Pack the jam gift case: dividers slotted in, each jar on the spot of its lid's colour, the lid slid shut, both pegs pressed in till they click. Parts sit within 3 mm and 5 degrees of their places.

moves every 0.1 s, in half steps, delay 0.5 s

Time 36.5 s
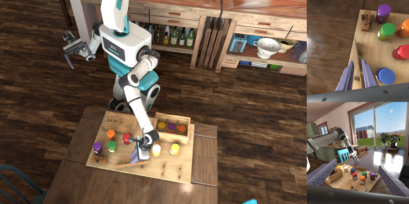C552 R391743514551507414416525452128e373804605 L474813384460591493484500599024e471715447

L498528499
L500512500
hold
hold
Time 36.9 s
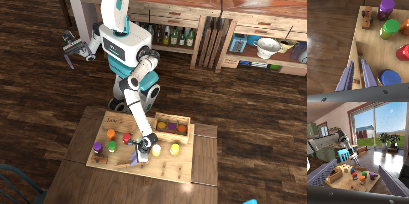C552 R391743514551507414416525452128e373804605 L472821384460591494484500599024e471721446

L500500500500500500476
hold
hold
hold
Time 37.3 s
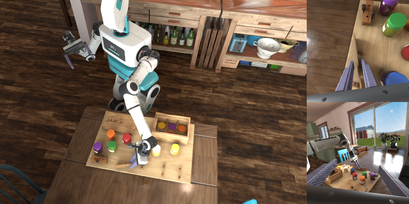C552 R391743514551507414416525452128e373804605 L472828384460591493484500599024e470726445

hold
hold
L500490500
L500476500
L501458503
